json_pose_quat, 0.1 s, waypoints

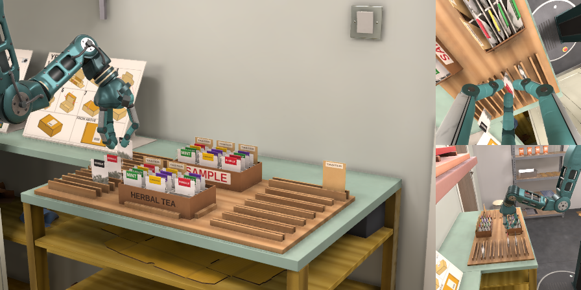R 437 -43 136, 0 -2 -100, -54 84 -2, 20, tips 0 -18 153, 16 9 152, -16 9 153. Base. Camera -853 -1279 614, 78 56 -27, 58 -82 -1
{"arm": {"position": [0.437, -0.043, 0.136], "rotation": [0.002, 0.280, -0.960, 0.008], "gripper": 0.020, "thumb": [0.000, -0.018, 0.153], "index": [0.016, 0.009, 0.152], "middle": [-0.016, 0.009, 0.153]}, "base": [0.000, 0.000, 0.000]}

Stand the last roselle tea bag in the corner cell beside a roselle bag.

{"arm": {"position": [0.446, -0.027, 0.140], "rotation": [0.007, 0.270, -0.963, 0.015], "gripper": 0.019, "middle": [-0.015, 0.009, 0.153]}}
